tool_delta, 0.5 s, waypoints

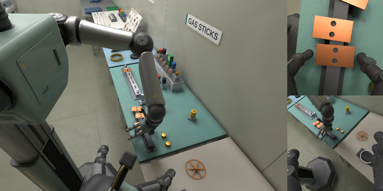R -22 337 152, 28 58 77, 90 13 -42, 126, tips 0 -75 145, 23 74 147, 0 74 147, -23 74 147. L 6 766 562, -18 91 37, 93 3 37, 77, tips 0 48 145, 23 -100 132, 0 -46 147, -23 -102 129. Base. Camera 798, 0 67 75, 100 0 0

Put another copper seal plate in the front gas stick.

R500500500 L500500500500500500472t500488500i500497497m500509500r500500500 B500500500
